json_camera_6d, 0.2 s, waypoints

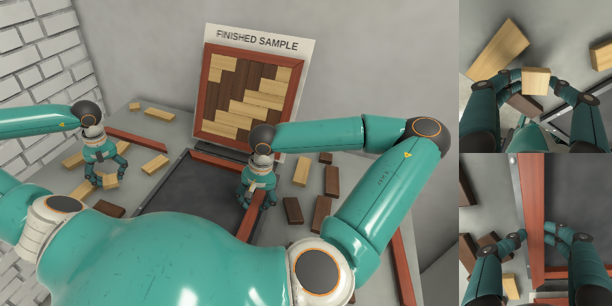R 71 147 767, -3 75 66, -93 -27 26, 24, tips 0 -21 145, 12 20 147, -12 20 146. L -375 78 846, -3 76 65, 93 -22 31, 39, tips 0 29 145, 12 -28 146, -12 -28 146. Base. Camera 680, 3 -75 -66
{"right": {"position": [0.071, 0.147, 0.767], "rotation": [-0.373, 0.600, -0.707, -0.927, -0.268, 0.262], "gripper": 0.024, "thumb": [0.000, -0.021, 0.145], "index": [0.012, 0.020, 0.147], "middle": [-0.012, 0.020, 0.146]}, "left": {"position": [-0.375, 0.078, 0.846], "rotation": [-0.377, -0.612, 0.695, 0.926, -0.223, 0.305], "gripper": 0.039, "thumb": [0.000, 0.029, 0.145], "index": [0.012, -0.028, 0.146], "middle": [-0.012, -0.028, 0.146]}, "base": [0.000, 0.000, 0.000]}

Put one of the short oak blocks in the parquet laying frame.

{"right": {"position": [0.072, 0.152, 0.770], "rotation": [-0.365, 0.584, -0.725, -0.931, -0.258, 0.260], "gripper": 0.009, "thumb": [0.000, -0.005, 0.138], "index": [0.012, 0.007, 0.142], "middle": [-0.012, 0.007, 0.142]}, "left": {"position": [-0.375, 0.078, 0.846], "rotation": [-0.377, -0.612, 0.695, 0.926, -0.224, 0.305], "gripper": 0.024, "thumb": [0.000, 0.015, 0.141], "index": [0.012, -0.017, 0.144], "middle": [-0.012, -0.017, 0.144]}, "base": [0.000, 0.000, 0.000]}
